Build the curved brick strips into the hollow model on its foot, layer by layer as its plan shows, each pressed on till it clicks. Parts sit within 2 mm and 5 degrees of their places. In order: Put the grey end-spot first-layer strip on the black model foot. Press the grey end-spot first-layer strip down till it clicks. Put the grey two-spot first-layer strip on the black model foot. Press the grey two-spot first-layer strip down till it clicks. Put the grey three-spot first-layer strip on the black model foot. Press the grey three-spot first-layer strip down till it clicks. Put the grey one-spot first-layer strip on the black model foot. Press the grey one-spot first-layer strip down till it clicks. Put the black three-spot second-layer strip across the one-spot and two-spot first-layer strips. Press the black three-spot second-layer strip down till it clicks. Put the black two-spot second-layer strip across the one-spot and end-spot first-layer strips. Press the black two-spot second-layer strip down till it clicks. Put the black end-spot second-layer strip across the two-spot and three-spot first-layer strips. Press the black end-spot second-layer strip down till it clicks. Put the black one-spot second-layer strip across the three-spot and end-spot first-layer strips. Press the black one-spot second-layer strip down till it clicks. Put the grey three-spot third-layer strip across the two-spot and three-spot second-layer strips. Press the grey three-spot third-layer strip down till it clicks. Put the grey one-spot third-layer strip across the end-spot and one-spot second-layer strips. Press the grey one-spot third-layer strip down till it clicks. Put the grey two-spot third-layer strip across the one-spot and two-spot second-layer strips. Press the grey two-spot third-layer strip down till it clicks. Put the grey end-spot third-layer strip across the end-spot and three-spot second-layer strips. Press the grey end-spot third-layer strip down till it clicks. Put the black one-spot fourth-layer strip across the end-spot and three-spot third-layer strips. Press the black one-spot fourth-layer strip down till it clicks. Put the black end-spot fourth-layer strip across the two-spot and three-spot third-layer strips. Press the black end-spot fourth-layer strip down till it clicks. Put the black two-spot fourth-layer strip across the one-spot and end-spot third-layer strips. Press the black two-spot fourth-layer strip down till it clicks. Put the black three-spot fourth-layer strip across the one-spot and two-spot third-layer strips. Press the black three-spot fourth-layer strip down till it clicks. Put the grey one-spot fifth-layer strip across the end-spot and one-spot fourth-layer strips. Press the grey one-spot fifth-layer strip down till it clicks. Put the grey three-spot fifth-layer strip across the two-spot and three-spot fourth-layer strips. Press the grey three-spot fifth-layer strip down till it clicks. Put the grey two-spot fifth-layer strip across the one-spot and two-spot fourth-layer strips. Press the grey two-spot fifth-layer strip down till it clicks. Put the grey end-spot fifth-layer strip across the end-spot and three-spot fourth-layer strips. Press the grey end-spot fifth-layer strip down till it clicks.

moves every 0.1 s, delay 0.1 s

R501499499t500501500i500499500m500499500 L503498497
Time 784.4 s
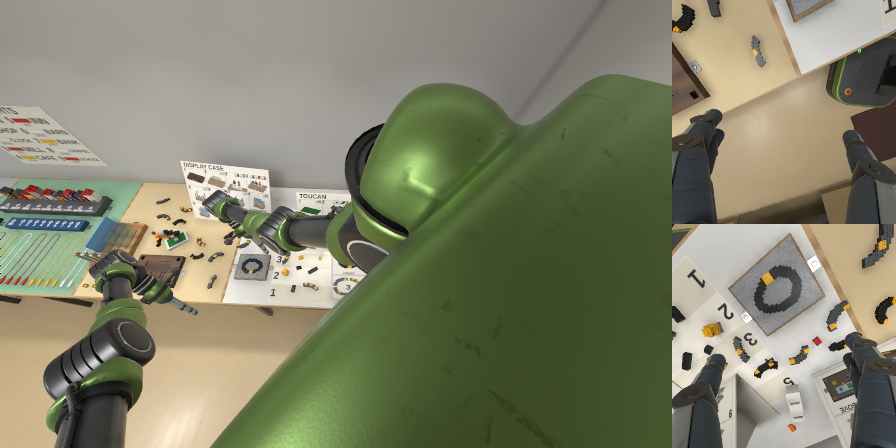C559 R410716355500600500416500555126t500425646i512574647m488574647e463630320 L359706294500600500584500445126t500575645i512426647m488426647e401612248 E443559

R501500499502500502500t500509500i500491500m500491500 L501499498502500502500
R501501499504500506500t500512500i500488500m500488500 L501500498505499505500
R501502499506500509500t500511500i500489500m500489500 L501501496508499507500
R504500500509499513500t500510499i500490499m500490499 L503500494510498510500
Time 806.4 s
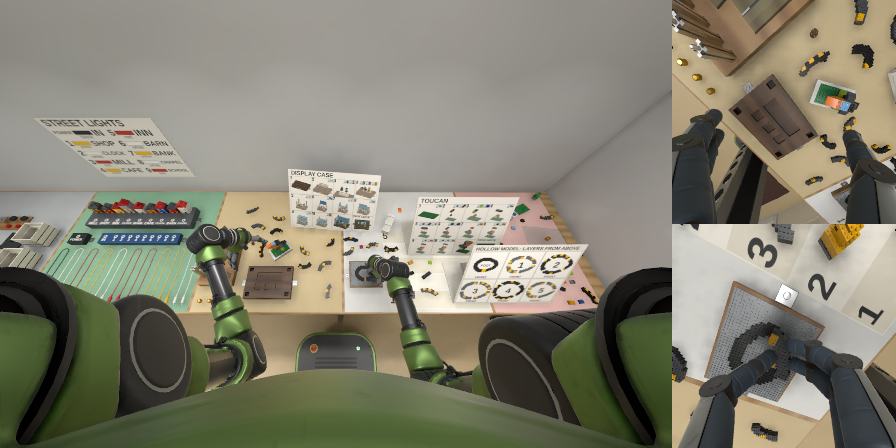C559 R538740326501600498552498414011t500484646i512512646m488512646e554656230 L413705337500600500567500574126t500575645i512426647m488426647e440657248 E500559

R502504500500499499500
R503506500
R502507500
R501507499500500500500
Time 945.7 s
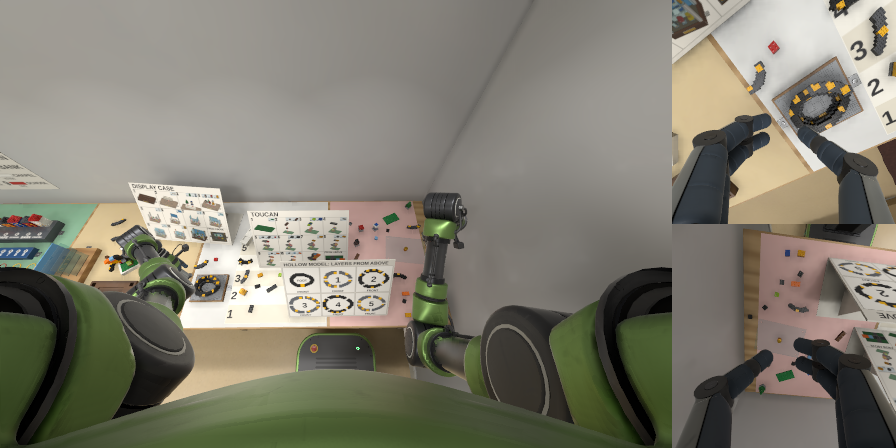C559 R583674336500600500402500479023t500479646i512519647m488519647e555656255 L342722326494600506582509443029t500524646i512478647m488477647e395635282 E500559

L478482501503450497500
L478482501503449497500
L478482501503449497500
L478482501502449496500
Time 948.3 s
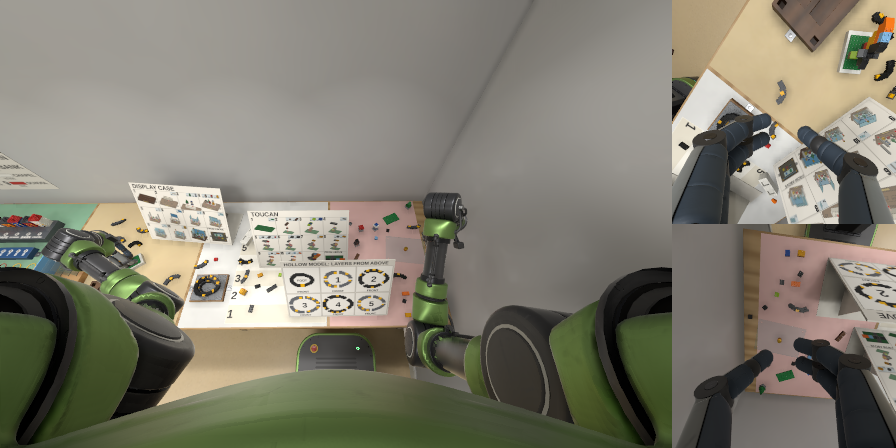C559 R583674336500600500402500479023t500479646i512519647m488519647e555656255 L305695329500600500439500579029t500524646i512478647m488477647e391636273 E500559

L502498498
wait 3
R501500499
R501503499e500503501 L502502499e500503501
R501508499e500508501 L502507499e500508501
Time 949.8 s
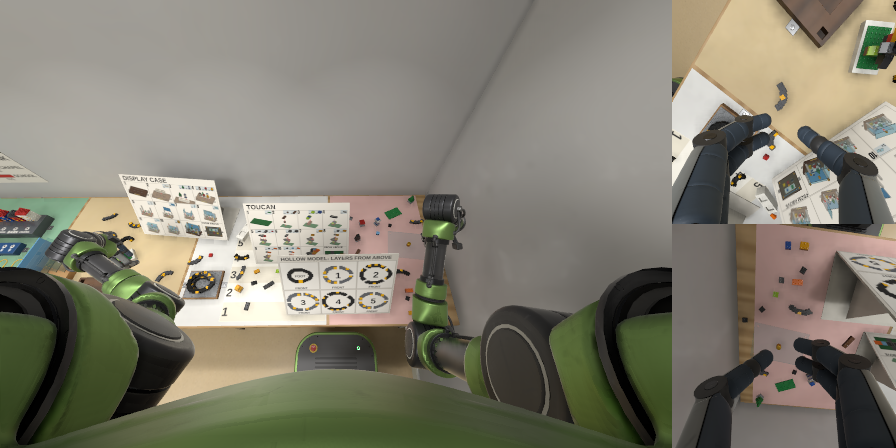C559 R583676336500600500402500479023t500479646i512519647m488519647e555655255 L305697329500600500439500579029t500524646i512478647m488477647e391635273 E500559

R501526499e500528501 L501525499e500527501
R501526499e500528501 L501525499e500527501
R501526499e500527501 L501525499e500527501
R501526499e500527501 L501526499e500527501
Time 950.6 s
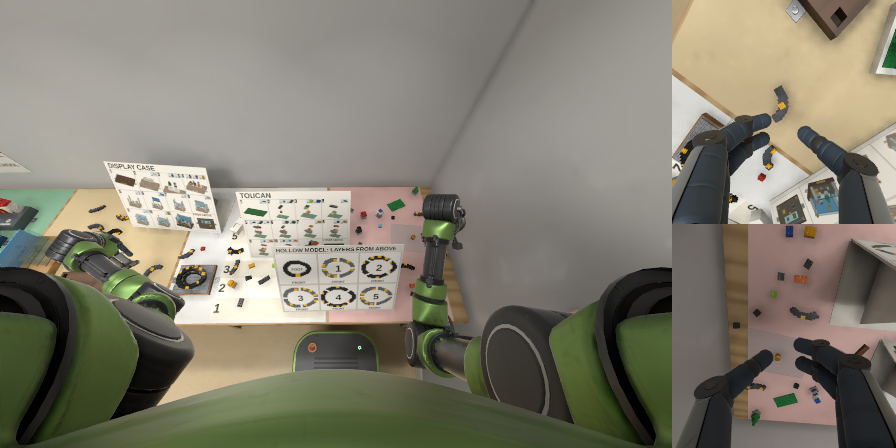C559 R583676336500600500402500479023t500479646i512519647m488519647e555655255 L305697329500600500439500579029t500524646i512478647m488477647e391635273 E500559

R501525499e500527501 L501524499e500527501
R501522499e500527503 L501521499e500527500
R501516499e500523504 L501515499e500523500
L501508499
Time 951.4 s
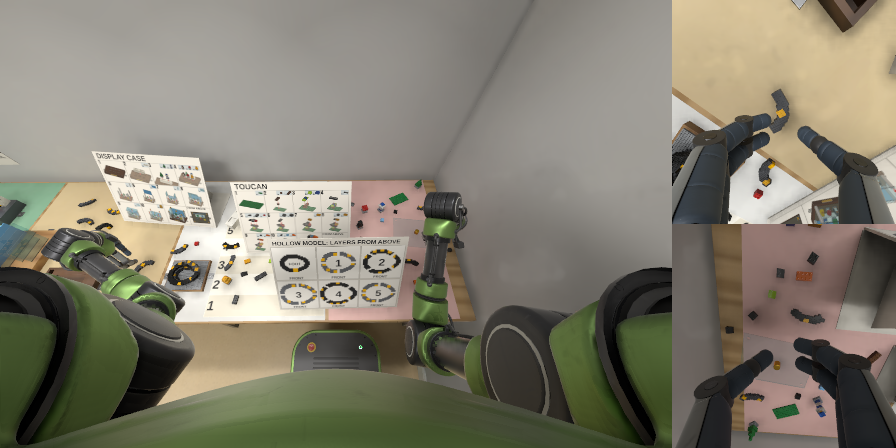C559 R583674336500600500402500479023t500479646i512519647m488519647e555656256 L305695329500600500439500579029t500524646i512478647m488477647e391637273 E500559

hold
hold
L501507499499499500500
L501514498
L501518498499499499500
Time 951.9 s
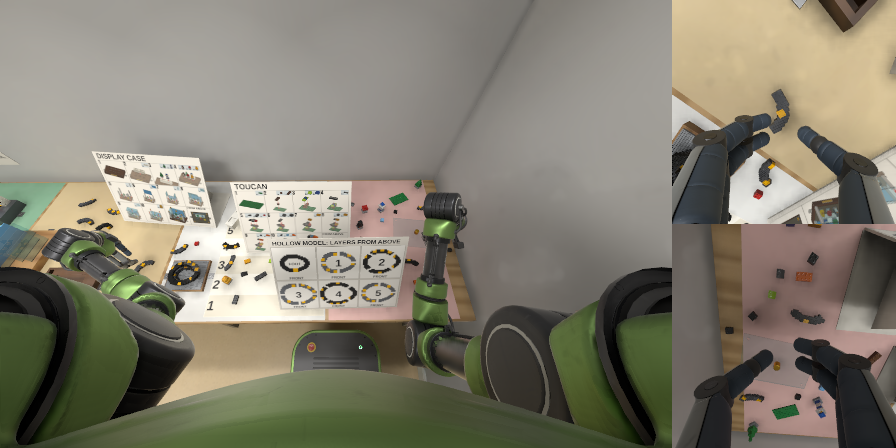C559 R583674336500600500402500479023t500479646i512519647m488519647e555656255 L305696329500600500439500579029t500524646i512478647m488477647e391636273 E500559

L501516498499499499500
L501510498
hold
hold
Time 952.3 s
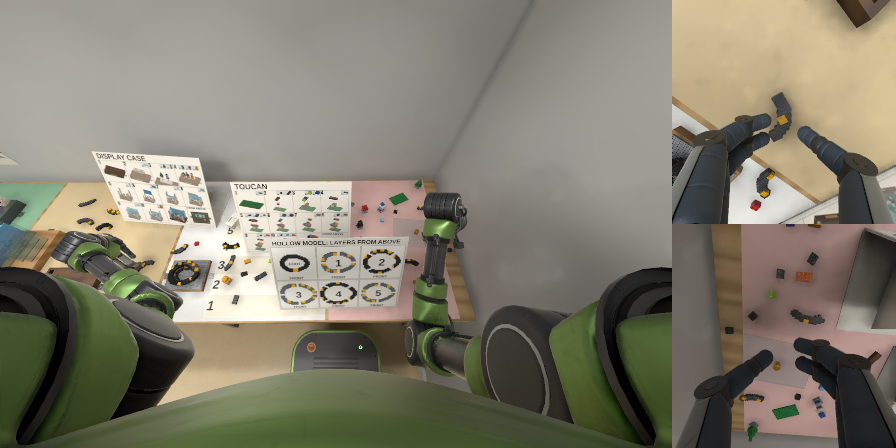C559 R583674336500600500402500479023t500479646i512519647m488519647e555656255 L305701329501600498438502578029t500524646i512478647m488477647e391636273 E500559

hold
hold
L501506500
L501514499
L501519499
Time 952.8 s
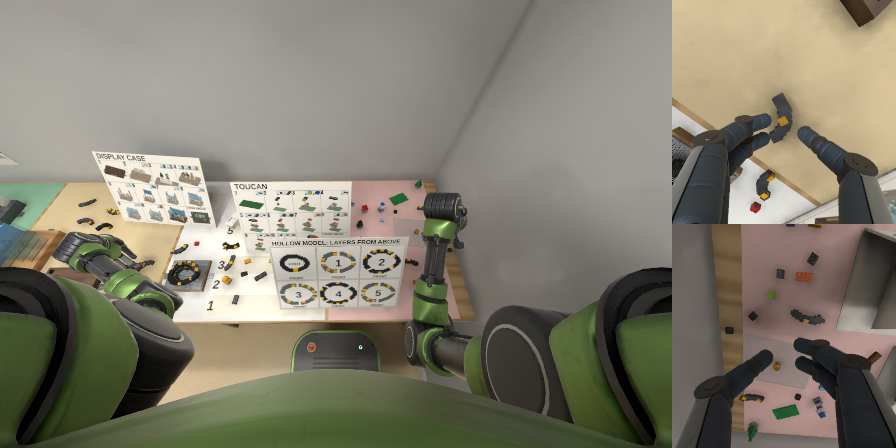C559 R583674336500600500402500479023t500479646i512519647m488519647e555656255 L306702329501600498438502578029t500524646i512478647m488477647e390636273 E500559

L501519499
L501515499
L502512499
hold
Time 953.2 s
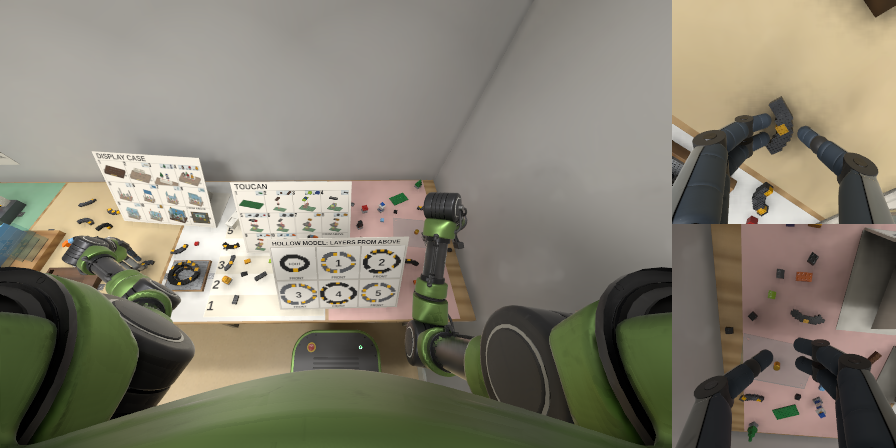C559 R583674336500600500402500479023t500479646i512519647m488519647e555656255 L306708329502600498438502578029t500524646i512478647m488477647e389635274 E500559

hold
hold
hold
Lt500495500i500505500m500506500
hold
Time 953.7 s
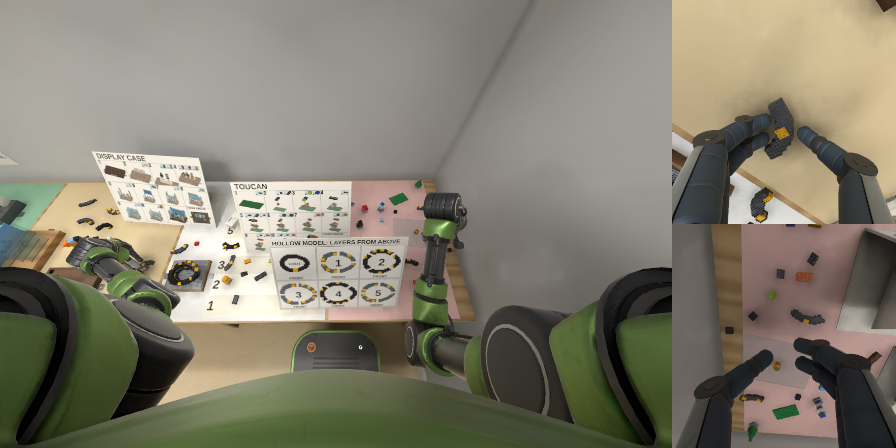C559 R583674336500600500402500479023t500479646i512519647m488519647e555656255 L306710329501600498438502578029t500523645i512478647m488477647e389634274 E500559

Lt500495500i500505500m500506500
Lt500495500i500505500m500506500
Lt500495500i500505500m500506500
Lt500499500i500502500m500507500
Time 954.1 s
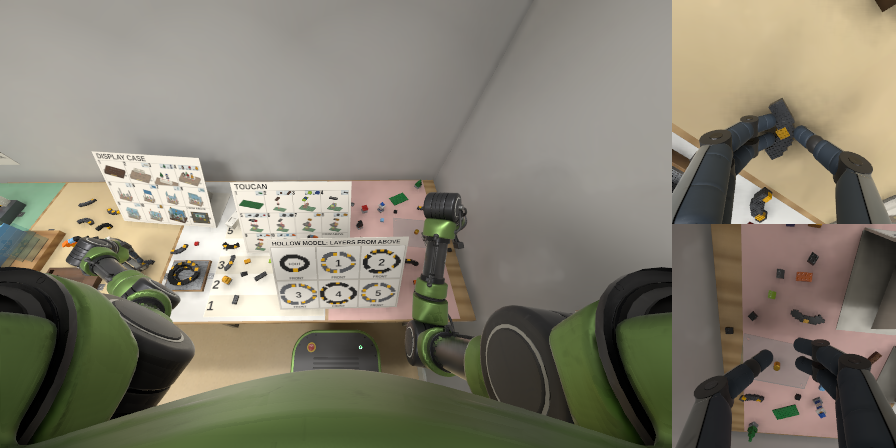C559 R583674336500600500402500479023t500479646i512519647m488519647e555656255 L305710329501600499438502578019t500519646i512483647m488484647e389634274 E500559

Lt500497499i500502499m500502499
Lt500494498i500504498m500503498
L501502499
L501504499t500493498i500504499m500504499
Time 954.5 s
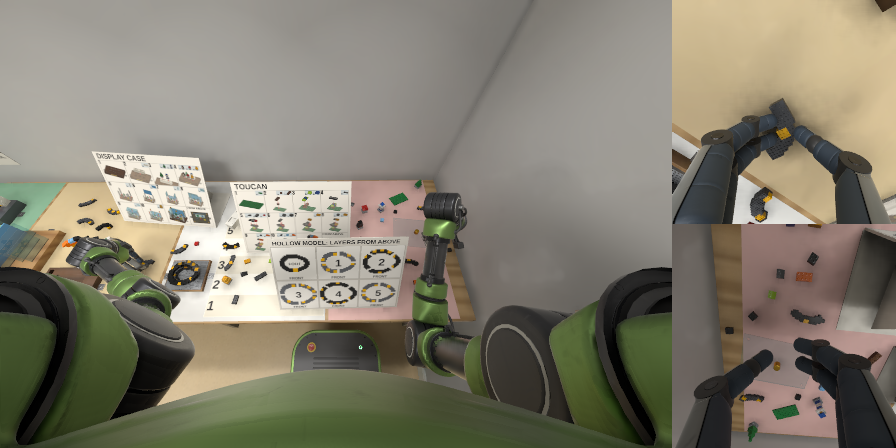C559 R583674336500600500402500479023t500479646i512519647m488519647e555656255 L305710329501600499438502578017t500519646i512484647m488486647e389634274 E500559

L501505498m500504499
L502505498
hold
hold
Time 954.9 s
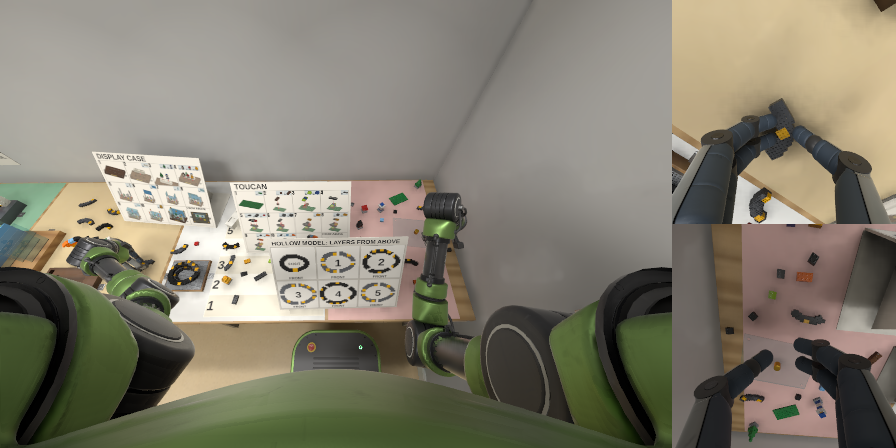C559 R583674336500600500402500479023t500479646i512519647m488519647e554656256 L305710329501600499438501578016t500518645i512484647m488485647e388634275 E500559

L502492498502500504500
L503480497504501508500
L503469497506510511500
L504464497505521512500
L506468496503534511500
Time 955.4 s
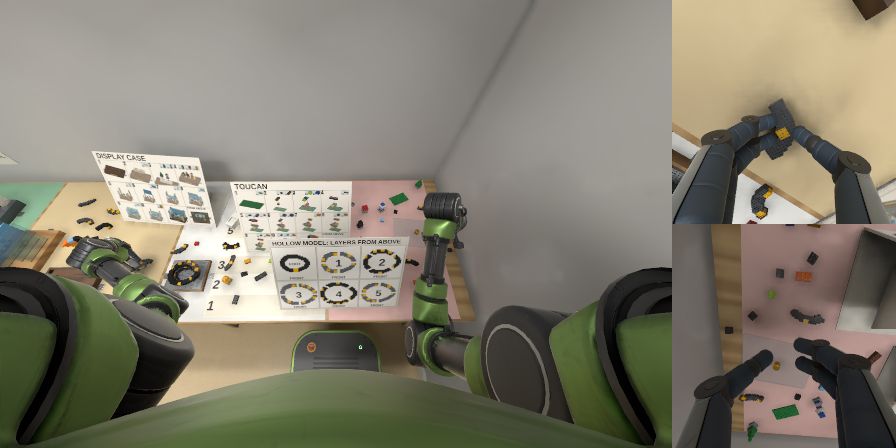C559 R583674336500600500402500479023t500479646i512519647m488519647e555656255 L306706329494600502440495580016t500518646i512484647m488485647e395639271 E500559

L508474496500543511500i500506498m500505498
L509479495498549511500
L512482494497550511500
L514484493496551512500
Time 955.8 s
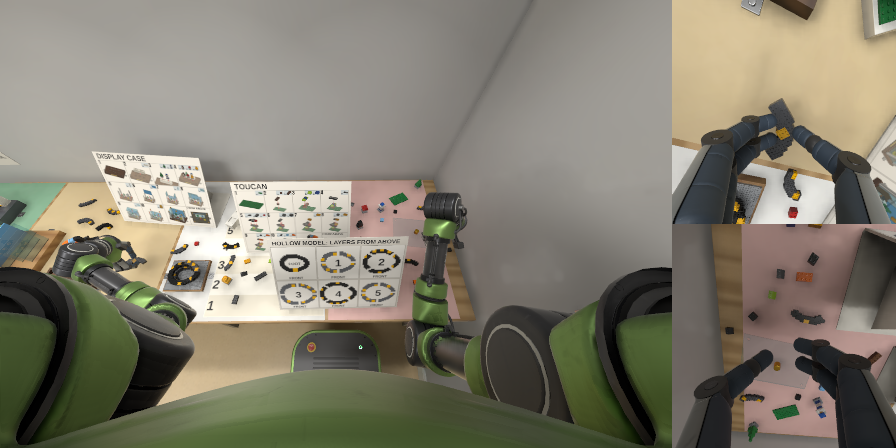C559 R583674336500600500402500479023t500479646i512519647m488519647e554656256 L307697328484598508480488597016t500518646i512484647m488486647e397642267 E500559

L517486492495550512500
L519490491494550513500
L520493491493550514500
L521496490492549514500
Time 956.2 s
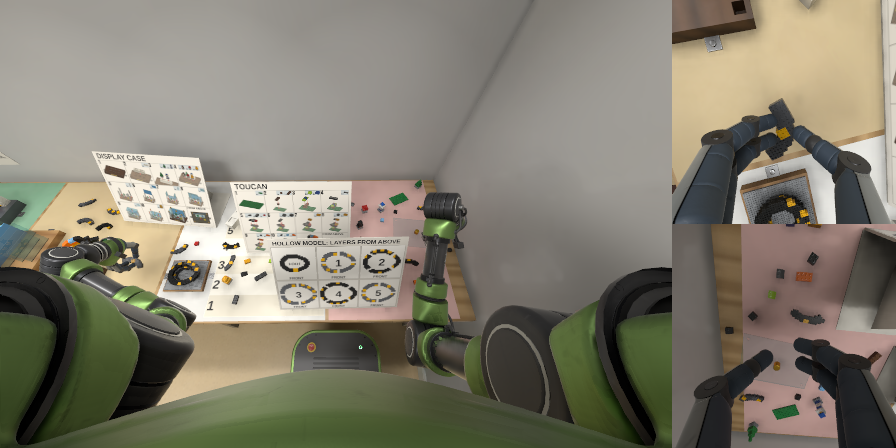C559 R583674336500600500402500479023t500479646i512519647m488519647e555656255 L312692326476596514537495593016t500518646i512484647m488486647e398643265 E500559

L521498490490549515500
L521499490489548516500
L521499490489547518500
L521499490488546519500
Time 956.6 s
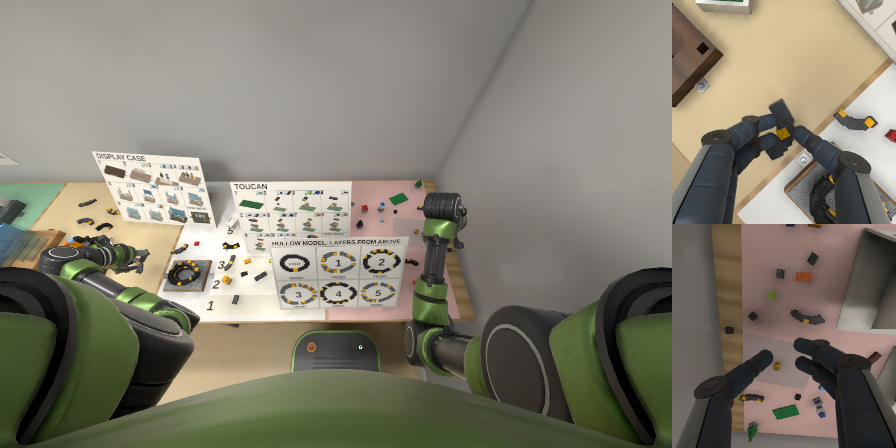C559 R583674336500600500402500479023t500479646i512519647m488519647e555656255 L318692323469593520579514559016t500518646i512484647m488486647e400644264 E500559

L521499489487546520500
L521499490486545521500
L522500490485545522500
L521500490484544522500
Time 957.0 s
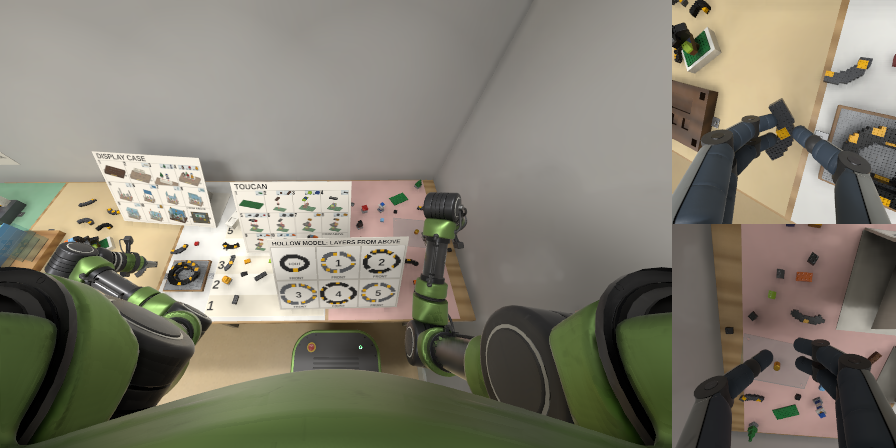C559 R583674336500600500402500479023t500479646i512519647m488519647e555656255 L325691320460588527592539509016t500518646i512484647m488486647e406648263 E500559

L521500490483543522500
L521499490480543520500
L521499490478543518500
L521499491476543515500
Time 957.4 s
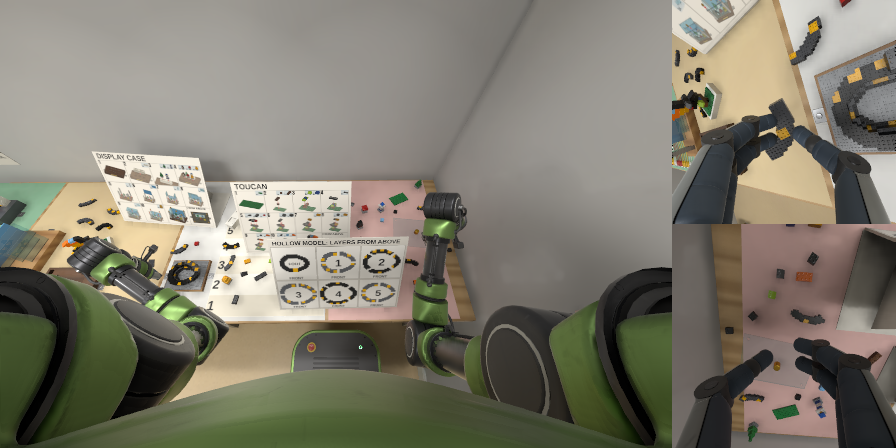C559 R583674336500600500402500479023t500479646i512519647m488519647e555656255 L331692317453582532571557458016t500518646i512484647m488486647e416652261 E500559

L520499490474543512500
L519499491473543507500
L518500491472543503500
L517501492472543497500
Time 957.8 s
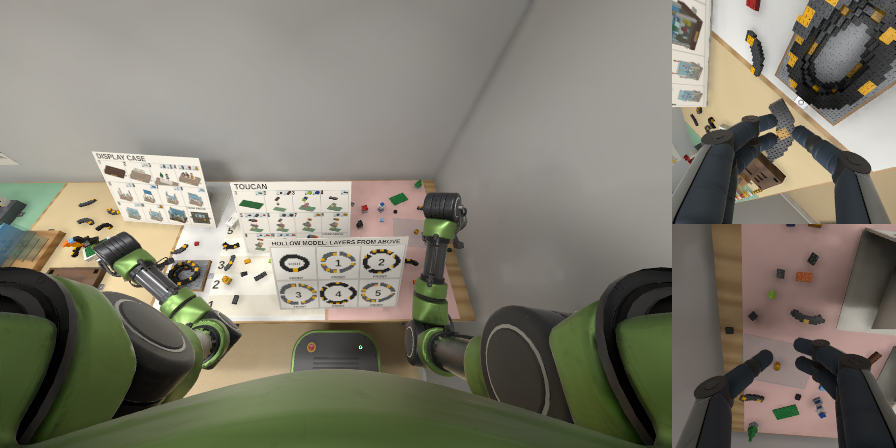C559 R583674336500600500402500479023t500479646i512519647m488519647e554656255 L337691314457585531531547417016t500518646i512484647m488486647e423654259 E500559

L516503492472542493500
L515504493474542489500
L514506494475542486500
L510507495479538485500
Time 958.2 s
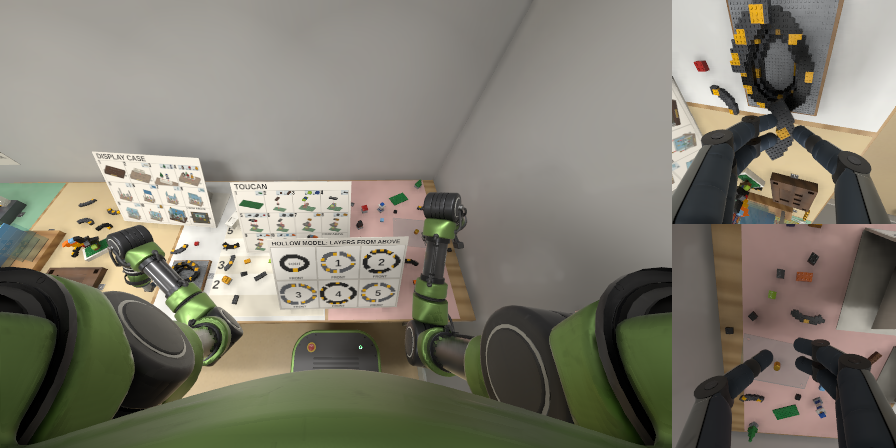C559 R583674336500600500402500479023t500479646i512519647m488519647e554656255 L343693312475595520488517402016t500518646i512484647m488486647e423653261 E500559

L507508496483533485500
L504507497488525488500
L502505498492518491500
L501503499496511495500
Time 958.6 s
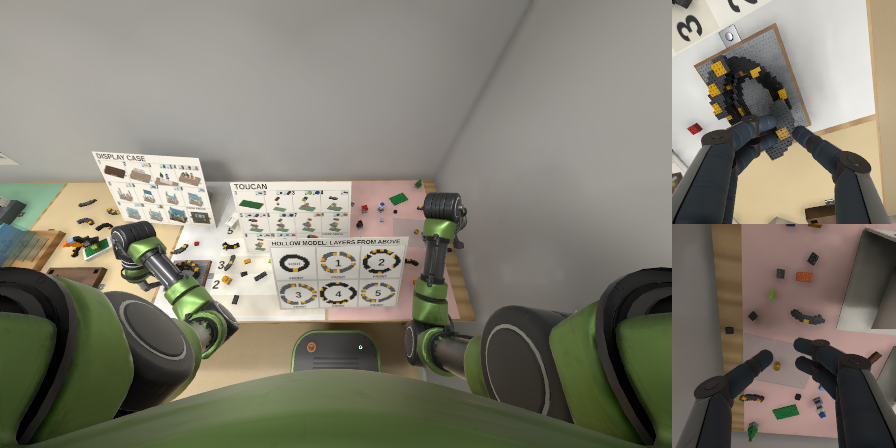C559 R583674336500600500402500479023t500479646i512519647m488519647e554656255 L346696310496600505452502412016t500518646i512484647m488486647e420652265 E500559

L501501499
hold
hold
hold
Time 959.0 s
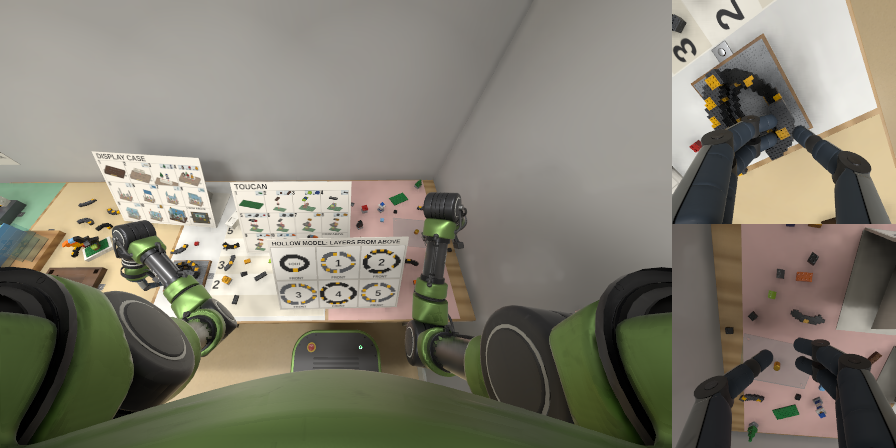C559 R583674336500600500402500479023t500479646i512519647m488519647e554656255 L347697310501600501444502417016t500518646i512484647m488486647e419652265 E500559

L501502499
L501505499
L501507499
L500507499
L500505499
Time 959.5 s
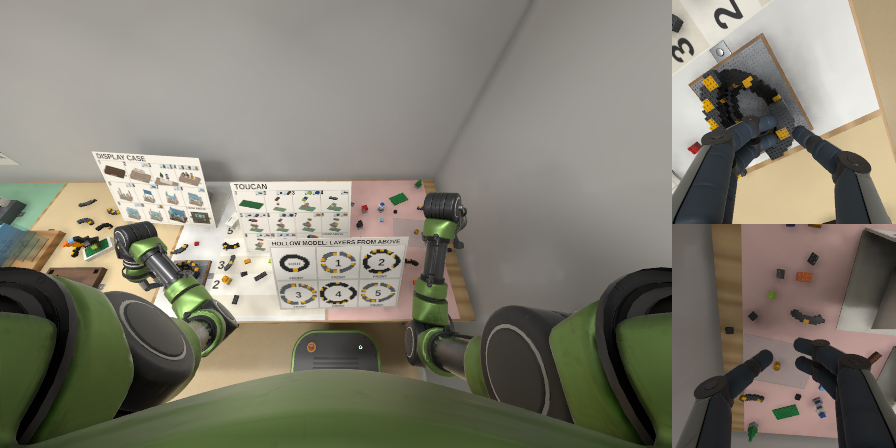C559 R583674336500600500402500479023t500479646i512519647m488519647e554656255 L347698310501600501444502417016t500518646i512484647m488486647e419652265 E500559

L500504499
hold
hold
hold
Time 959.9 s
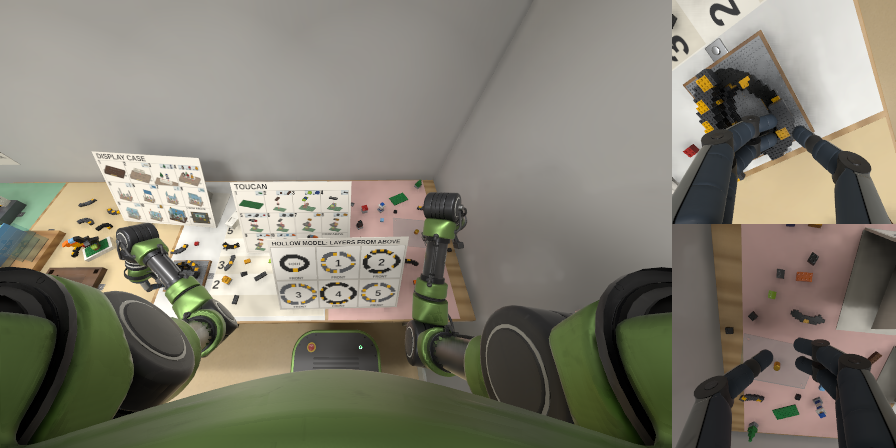C559 R583674336500600500402500479023t500479646i512519647m488519647e554656255 L347700310501600501444502417016t500518646i512484647m488486647e419652265 E500559

Lt500496499i500504499m500503499
Lt500499500i500501500m500501500
Lt500501500i500499500m500499500
Lt500502500i500498500m500498500
Lt500503500i500496500m500497500
Lt500504500i500496500m500496500
Lt500502500m500495500
hold
